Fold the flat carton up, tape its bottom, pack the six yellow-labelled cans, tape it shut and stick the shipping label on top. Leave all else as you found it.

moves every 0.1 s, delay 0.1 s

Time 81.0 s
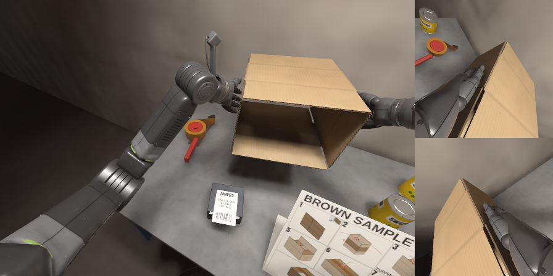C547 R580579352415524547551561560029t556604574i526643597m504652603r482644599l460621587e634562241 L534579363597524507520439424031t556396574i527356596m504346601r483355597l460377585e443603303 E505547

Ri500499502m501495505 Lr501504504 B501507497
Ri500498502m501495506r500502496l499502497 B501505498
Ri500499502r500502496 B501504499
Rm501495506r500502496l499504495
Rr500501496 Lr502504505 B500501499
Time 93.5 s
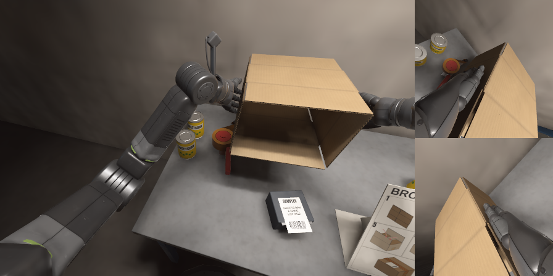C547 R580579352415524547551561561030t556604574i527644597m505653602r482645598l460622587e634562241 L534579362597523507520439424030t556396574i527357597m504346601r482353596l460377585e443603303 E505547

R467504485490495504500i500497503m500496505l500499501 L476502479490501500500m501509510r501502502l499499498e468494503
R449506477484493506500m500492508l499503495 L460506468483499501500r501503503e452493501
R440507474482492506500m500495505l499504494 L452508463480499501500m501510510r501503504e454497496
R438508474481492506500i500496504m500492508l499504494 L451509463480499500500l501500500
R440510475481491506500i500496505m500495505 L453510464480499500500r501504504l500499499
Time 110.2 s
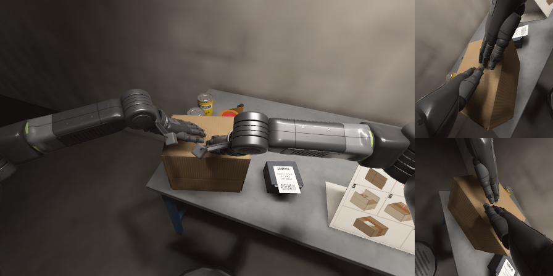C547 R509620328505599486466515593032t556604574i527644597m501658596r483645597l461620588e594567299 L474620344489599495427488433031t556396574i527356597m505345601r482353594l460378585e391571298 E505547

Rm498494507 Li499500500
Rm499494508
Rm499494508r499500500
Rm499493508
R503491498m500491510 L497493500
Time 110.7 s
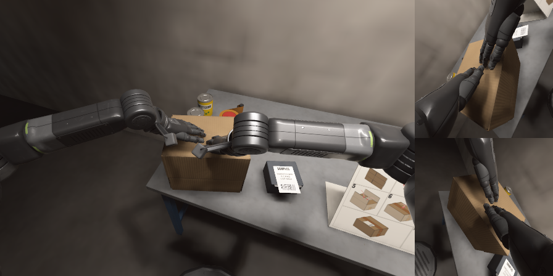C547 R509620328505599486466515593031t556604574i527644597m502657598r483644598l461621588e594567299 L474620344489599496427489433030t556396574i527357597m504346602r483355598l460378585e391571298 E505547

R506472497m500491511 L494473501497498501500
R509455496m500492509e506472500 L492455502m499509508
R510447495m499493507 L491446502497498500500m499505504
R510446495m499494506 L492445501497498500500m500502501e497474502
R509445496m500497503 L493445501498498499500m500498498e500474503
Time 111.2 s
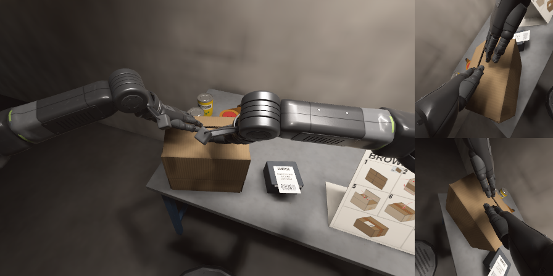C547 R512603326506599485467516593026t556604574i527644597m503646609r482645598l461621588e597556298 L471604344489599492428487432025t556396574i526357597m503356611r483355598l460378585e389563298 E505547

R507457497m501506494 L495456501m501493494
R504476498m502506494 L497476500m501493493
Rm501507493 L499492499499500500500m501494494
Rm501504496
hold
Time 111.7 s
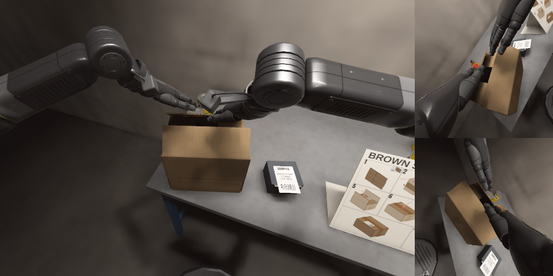C547 R514589326506599484467517593029t556604574i527644597m504652604r482645598l461621588e597550298 L469590345490599491429486431029t556396574i526357597m504348603r483355598l460378585e389557298 E505547

R501498498 L501498499
R501491498m500501498 L501492499
R501485499m500502498l500499501 L501485499
R500486499m500501499l499502497 L501487499
Rm500499501
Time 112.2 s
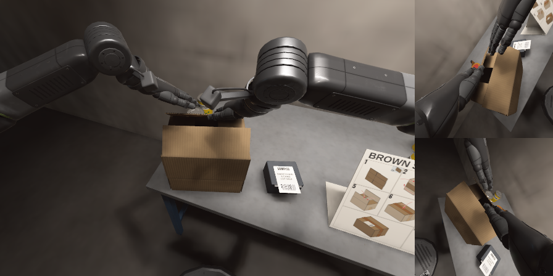C547 R514586326506598484467517593030t556604574i527644597m504654601r482645598l461621588e597549297 L469587345490599490429486431030t556396574i526357597m504347602r483355598l460378585e389557298 E505547

Rm500499501
Rm500499501
hold
Rt504498501i500499501l500499500
Rt524479509i498496503m500497502r501499500
Rt529446525i496493506m500490505r502498501l502501499
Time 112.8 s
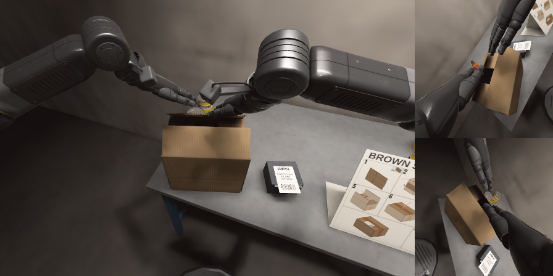C547 R514585326506598484467517593030t556604574i527643597m504654602r482645598l460620589e597548297 L469586345490599490429486431030t556396574i526357597m504347602r483355598l460378585e390556299 E505547

Rt510414538i495489508m500485505r504493504l504504496
Rt467397532i496490507m500482503r504492504l507505495
Rt437411512r503490505l507505494
Rt445442496m500493500l504504495
Rt466472489r501496501
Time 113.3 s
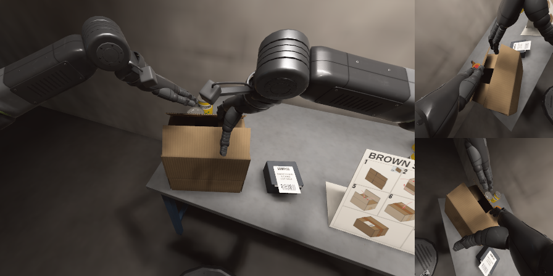C547 R514585326506598484467517593096t550492618i521630607m504633608r487635603l468622587e597548297 L469586345490599490429486431030t556396574i526357597m504347602r483355598l460378585e390556299 E505547

Rt487488492
B501500501
B504499508
Rt499500499 B511496521
B520494537
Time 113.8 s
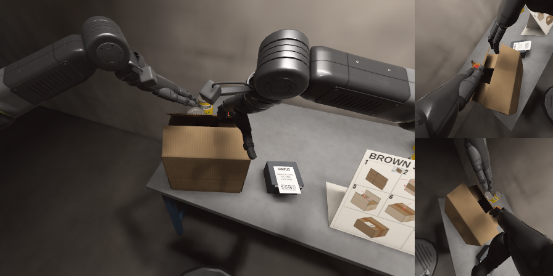C547 R514585326506599484467517593096t516464607i521630607m505630608r487631604l469624585e597548298 L469586345490599491429486431030t556396574i526357597m504347602r483355598l460378585e390556299 E505547

B528492550
B535491561
B539490569
B543490576
B544490579
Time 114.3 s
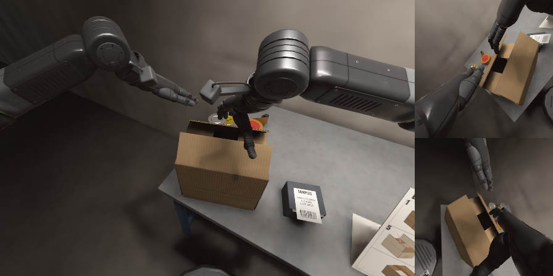C547 R514585326506599484467517593096t515464606i521630607m505630608r487631604l469624585e595548303 L469586345490599490429486431030t556396574i526357597m504347602r483355598l460378585e388556298 E505547

B544489579
B541490575
B537491567
B533492558
B527493547
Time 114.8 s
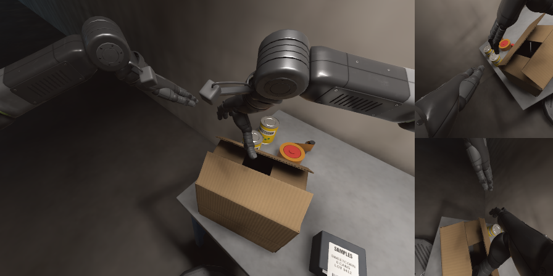C547 R514585325506598484467517593096t515464606i521630607m505630608r487631604l469624585e596548300 L469586345490599490429486431030t556396574i526357597m504347602r483355598l460378585e388556297 E505547

B519495534
B510497519
hold
hold
hold
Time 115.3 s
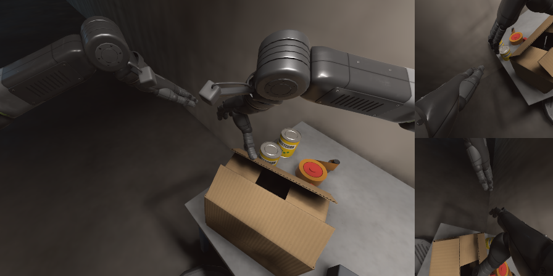C547 R514585325506598484467518593096t515464606i521630607m505630608r487631604l469624585e597548296 L469586344490599490429486431030t556396574i526357597m504347602r483355598l460378585e389556297 E505547

hold
L501500502
hold
hold
hold
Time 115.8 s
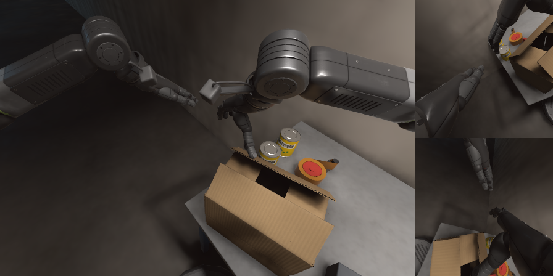C547 R514585326506598484467517593096t515464606i521630607m505630608r487631604l469624585e597548297 L469586345490599490429486431030t556396574i526357597m504347602r483355598l460378585e390556298 E505547

hold
hold
hold
R525495507501496501500t500504505i500495505m499495505r500495505l501497504
R549491514502492502500
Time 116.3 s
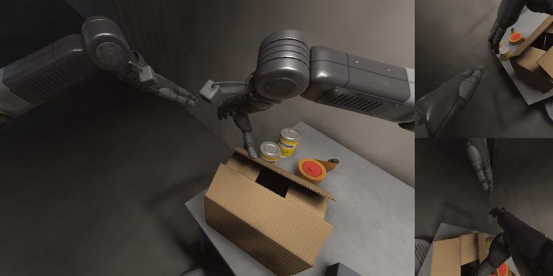C547 R515585326506599484467517593096t515464606i521630607m504630608r487631604l469624585e599548296 L469586345490599490429486431030t556396574i526357597m504347602r483355598l460378585e390556299 E505547

R567494519503490502500t500504504i500495504m500495504
R568502518503489502500t500502500m500498500r500498502
R566510518503490502500t500505503i500496502m500498501
R564514519503490502500t500501500i500499500m500499500e534513458
R563519519504490502500t500501500i500498501m500499501
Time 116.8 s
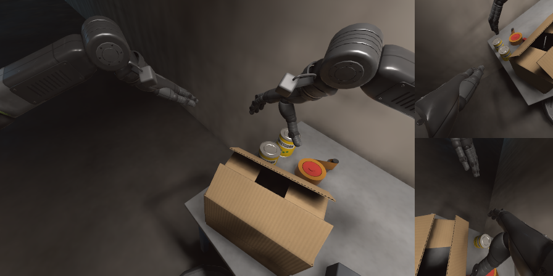C547 R542585335505599488453512587096t515469611i521623612m504625613r488626609l471620589e617554281 L469586345490599491429486431030t556396574i526357597m504347602r483355598l460378585e389556299 E505547

R562521519504489502500t500503501i500498501m500498501
R561526518503490502500
R559526517503490502500
R558530517503491501500t500501501
R557532516503491501500
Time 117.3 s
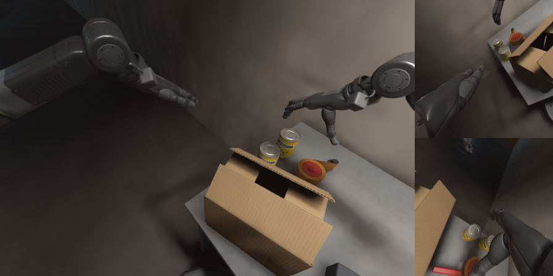C547 R575598345502600495437505577096t515473613i521620614m504622614r488626610l471620589e628562263 L469587345490599490429486431030t556396574i526357597m504347602r483355598l460378585e389556299 E505547

R555537516503491501500t500495498i500504498m500502499
R550540515503491501500
R542546513503492501500e496514504
R533551510502494501500
R521554506502497500500
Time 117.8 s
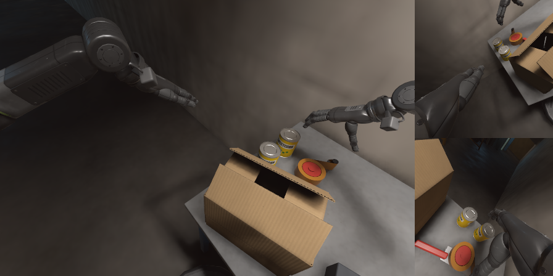C547 R599618353500600499426500568096t515469612i521624612m504624613r488626610l471620589e626569263 L469586345490599491429486431030t556396574i526357597m504347602r483355598l460378585e389556299 E505547

R510555502
R503556500501499499500
R500552499
R499534499
hold
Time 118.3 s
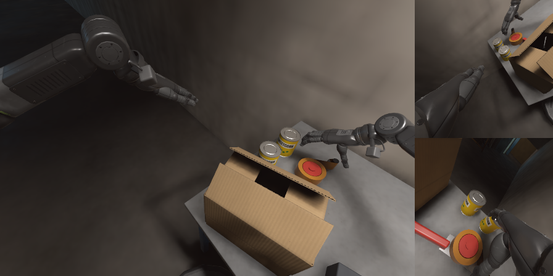C547 R604645355499600500425500566096t515469612i521624612m504624613r488626610l471620589e622579266 L469586345490599491429486431030t556396574i526357597m504347602r483355598l460378585e389556299 E505547

hold
hold
hold
hold
R499499500
R498498500
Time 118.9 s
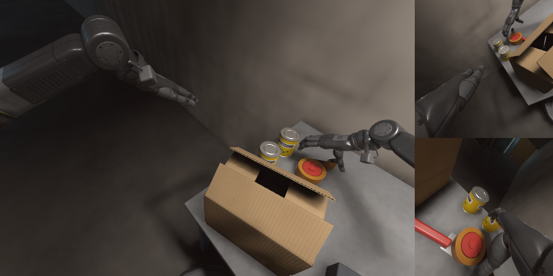C547 R604646355500600500425500566096t515469612i521624612m504624613r488626610l471620589e622579266 L469586345490599490429486431030t556396574i526357597m504347602r483355598l460378585e389556299 E505547

R498498500
hold
hold
R500518499
R501538500
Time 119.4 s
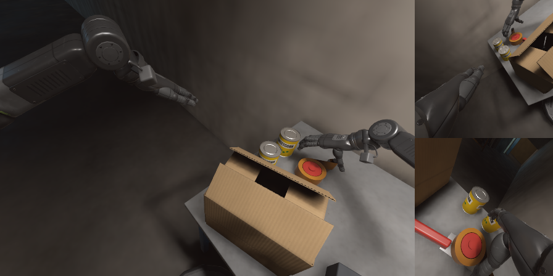C547 R604648355500600500425500566096t515469612i521624612m504624613r488626610l471620589e621580267 L469586345490599490429486431030t556396574i526357597m504347602r483355598l460378585e389556299 E505547

R501548500e483521512
R501539501
R501529500
R500520499
R500510499
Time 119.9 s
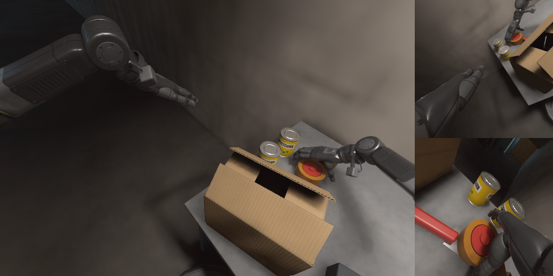C547 R604666355499600500425500566096t515469612i521624612m504624613r488626610l471620589e615588271 L469586345490599490429486431030t556396574i526357597m504347602r483355598l460378585e389556298 E505547

R499503499
hold
hold
Rt500503502i500497502m500498502r500496503l501497503
Rt500505503i500495504m500496504r500494504l501495505
Rt500505503i500495504m500495504r500494504l501495505
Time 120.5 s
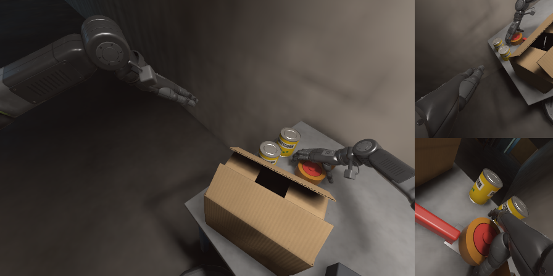C547 R604668355500600500425500566096t515470612i521623613m504624614r488624611l471618591e613590272 L469586345490599490429486431030t556396574i526357597m504347602r483355598l460378585e389556299 E505547

Ri500495504m500495504r500494504l500495505
Ri500495504m500494504r500495503l500495504
Rt500501501i500494504m500495504r500495503l500495504
Rt500502502i500494504m500494503r500496503l500496503
Rt500504502i500493504m500494503r500496503l500495503
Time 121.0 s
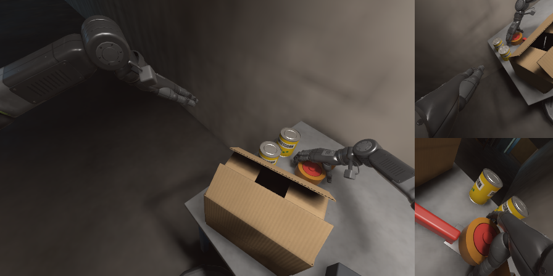C547 R604668355500600500425500566096t515475615i521615619m504615621r488615616l472610598e613590272 L469586345490599490429486431030t556396574i526357597m504347602r483355598l460378585e389556299 E505547

Rt500505503i500493504m500494503r500496503l500496503
Rt500505503i500498501r500495503l500496503
Rt500504502m500496502r500495503l500497502
Rt500503502m500495502r500494502l501496503
Rt500501500r500494501
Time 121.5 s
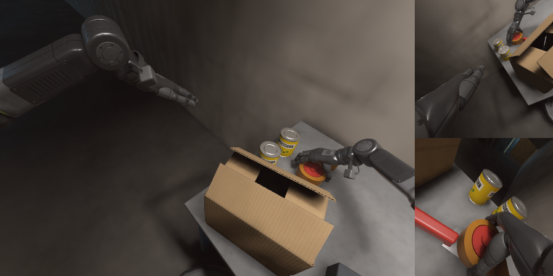C547 R604667355500600500425500566096t515480619i521610622m504608624r488608621l472604602e614590272 L469586345490599490429486431030t556396574i526357597m504347602r483355598l460378585e389556299 E505547

Rm500496501r500495500
Rm500495500r500495500l500496502
Rr500495500l500495502
Rm500496500r500495500l500495502
Rt500500501m500495500r500495500l500495502
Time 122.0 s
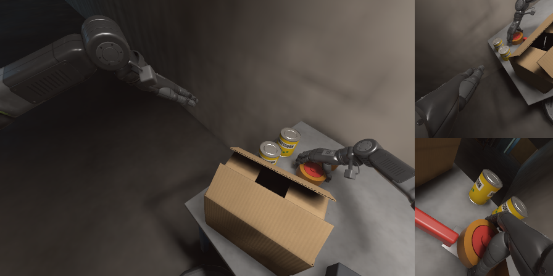C547 R604667355500600500425500566096t515480619i521610623m504601625r488600622l473597606e614590272 L469586345490599490429486431030t556396574i526357597m504347602r483355598l460378585e389556299 E505547

Rt501500500r500495500l499494502
Rt500506502i500493502m500499500r500501500l499507497
Rt500519505i500488504m500497500
Rt499530506i500483505m500494500
Rt499530505i500482505m500491500
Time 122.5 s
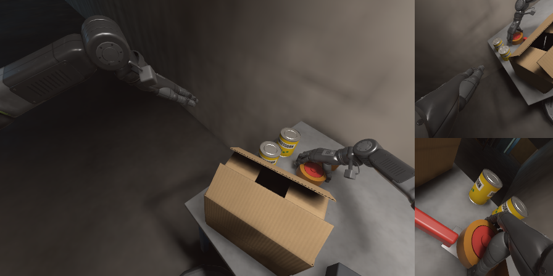C547 R604667355500600500425500566096t516482619i521607623m504599625r488597622l473593608e614590272 L469586345490599490429486431030t556396574i526357597m504347602r483355598l460378585e389556299 E505547

Rt499527504i500481505
R498498500t499524504m500488501
R498489500
R498477500
R499459501
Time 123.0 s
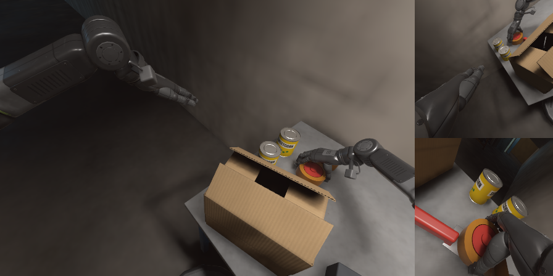C547 R604666355500600499425500566096t515486622i522608623m504602625r488599622l473596606e615588270 L469586345490599490429486431030t556396574i526357597m504347602r483355598l460378585e389556299 E505547

R499448500i498480505m501485500r500495501
R499439499e518471492
R498439499e515471493
R499438500e512473495
R499440500e509477496
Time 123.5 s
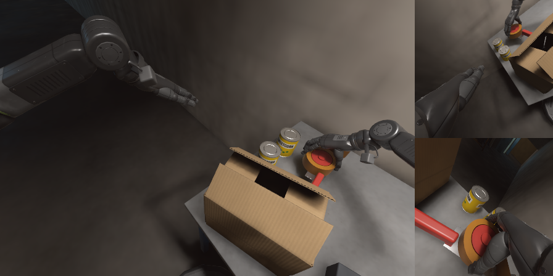C547 R604641355500600500425500566096t516487622i521608623m504602626r487598622l473596606e623576266 L469586345490599491429486431030t556396574i526357597m504347602r483355598l460378585e389556299 E505547

R499439499t498522503e508477497
R499443499e506478498
R499461498e503487500
Re500496502
hold
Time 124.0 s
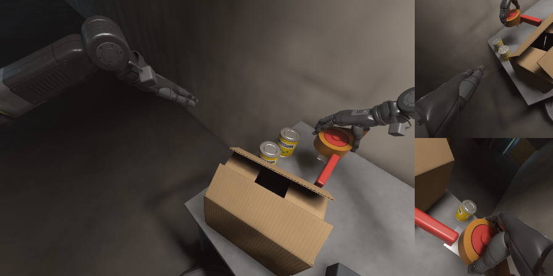C547 R604617355500600500425500566096t516486622i521608623m504602625r487598622l473597606e626568264 L469586345490599490429486431030t556396574i526357597m504347602r483355598l460378585e389556299 E505547

Rt497521502i499479505
hold
R499487499
R498468499t495519502m501482501r501495501
R499452499
